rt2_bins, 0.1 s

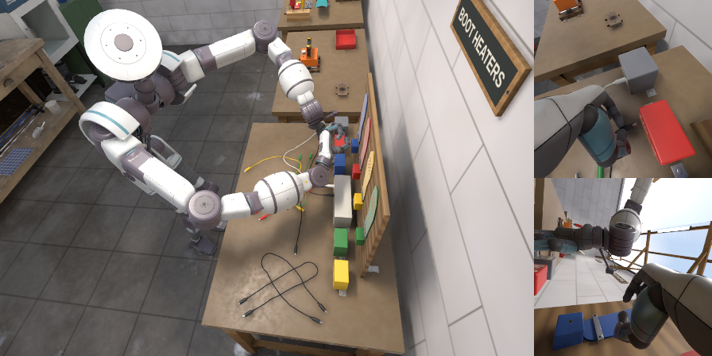R 888 234 251, 64 76 -6, -61 56 56, 10, tips 24 36 133, 26 80 136, 9 55 93. L 766 354 28, 34 -31 -89, 30 -86 41, 0, tips 25 -44 134, 27 -70 135, 9 -56 78. Base. Camera 1019 -695 1127, -32 54 -78, 92 38 -11

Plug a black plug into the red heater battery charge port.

0 128 128 128 128 128 128 233 128 128 128 128 128 128 128 128 128 130 129 128 128 128 128 255 128 128 128 128 128 128 128 128 128 128 128 128
